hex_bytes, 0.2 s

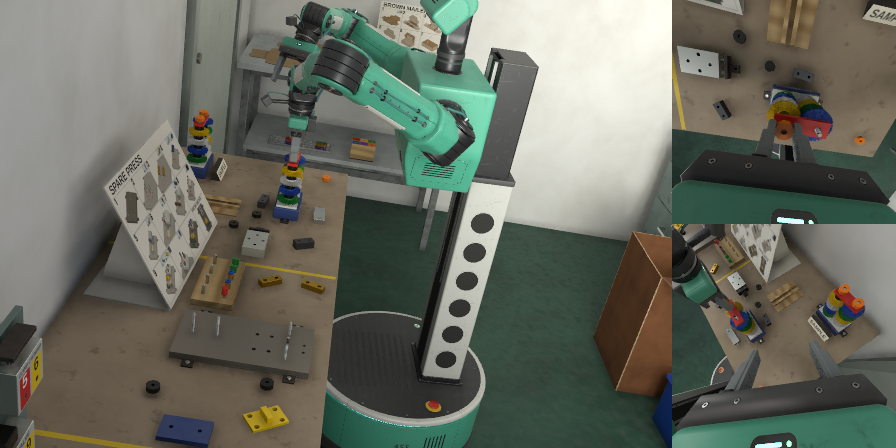R -39 669 2147, -28 82 -51, -87 0 48, 73. L 10 792 1908, 0 100 0, 6 0 100, 24. Base. Camera 1771, 7 46 89, 99 -15 0

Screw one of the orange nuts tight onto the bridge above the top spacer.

80080080080080080056E8008008007FE801D2FFED800800800
